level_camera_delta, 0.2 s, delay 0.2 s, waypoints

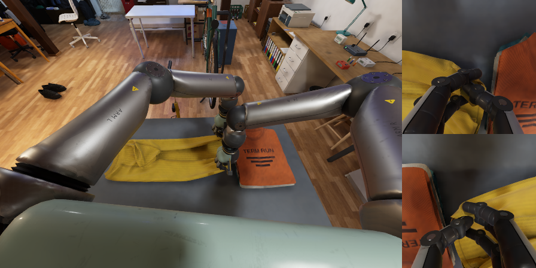R 112 619 258, 0 100 -1, -100 0 -2, 0, tips 0 -2 141, 23 -1 143, 0 14 148, -23 -3 143. L 111 615 439, 0 100 1, 100 0 0, 0, tips 0 -2 142, 23 9 142, 0 -19 146, -23 -1 144. Base. Head 5 55. Camera 731, 0 82 57, 100 0 0

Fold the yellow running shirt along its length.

R500496500500500501500t500510494i500499499m500487495r500500500 L500496500t500488492i500501500m500511497r500502499 B500501500 E500499
